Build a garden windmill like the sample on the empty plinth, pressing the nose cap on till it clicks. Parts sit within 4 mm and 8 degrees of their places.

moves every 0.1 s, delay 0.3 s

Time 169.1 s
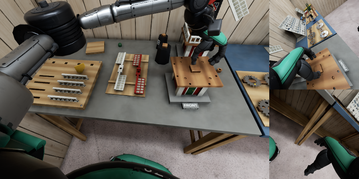C555 R612663214500600500529500596096t515488623i521606624m504606625r487607622l472604602e543574155 L561576337501600500400501494051t515486624i523420625m506420625r490460566l479461560e455536322 E517549

B486464532
B488470528
B491477522
B494484514
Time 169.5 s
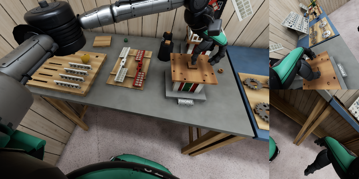C555 R612663214500600500529500596096t515488623i521606624m504606625r487607622l472604602e543574155 L561576337501600500400501494051t515486624i523420625m506420625r490460566l479461560e454536322 E517549

hold
hold
hold
hold
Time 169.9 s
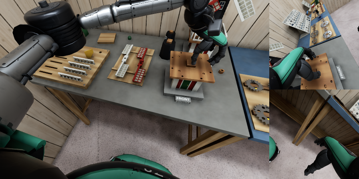C555 R612663214500600500529500596096t515488623i521606624m504606625r487607622l472604602e545574155 L561576337501600500400501494051t515486624i523420625m506420625r490460566l479461560e454536320 E517549

hold
hold
L493494501t500495500i500505500m500504500
L482489503500498500500t500490500i500511500m500510500
